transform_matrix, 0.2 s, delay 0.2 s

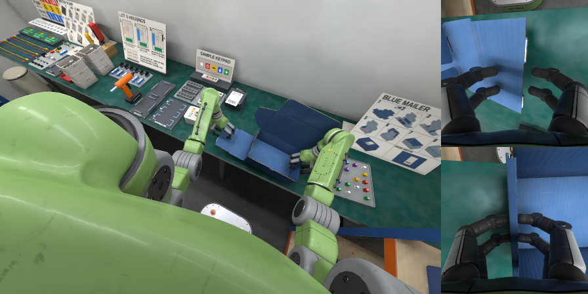R 498 -189 41, -18 17 -97, -2 98 18, 4, tips 18 -10 130, 18 10 130, -18 10 130, -18 -10 130. L 494 218 65, 0 -31 -95, 1 95 -31, 48, tips 18 32 131, 18 -32 131, -18 -32 131, -18 32 131. Base. Camera 88 31 762, 42 22 -88, 46 -89 0
right matrix: -0.983 -0.017 -0.182 0.498 -0.048 0.984 0.172 -0.189 0.176 0.177 -0.968 0.041; gripper: 0.004; thumb: 0.018 -0.010 0.130; index: 0.018 0.010 0.130; middle: -0.018 0.010 0.130; ring: -0.018 -0.010 0.130
left matrix: -1.000 0.009 -0.002 0.494 0.010 0.951 -0.310 0.218 -0.001 -0.311 -0.951 0.065; gripper: 0.048; thumb: 0.018 0.032 0.131; index: 0.018 -0.032 0.131; middle: -0.018 -0.032 0.131; ring: -0.018 0.032 0.131
base: 0.000 0.000 0.000

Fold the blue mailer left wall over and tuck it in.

right matrix: -0.982 -0.014 -0.190 0.497 -0.047 0.985 0.168 -0.190 0.185 0.173 -0.967 0.035; gripper: 0.000; thumb: 0.018 0.005 0.118; index: 0.018 -0.015 0.110; middle: -0.018 -0.015 0.110; ring: -0.018 0.017 0.110
left matrix: -1.000 0.006 0.004 0.493 0.004 0.940 -0.340 0.202 -0.006 -0.340 -0.940 0.027; index: 0.018 -0.033 0.131
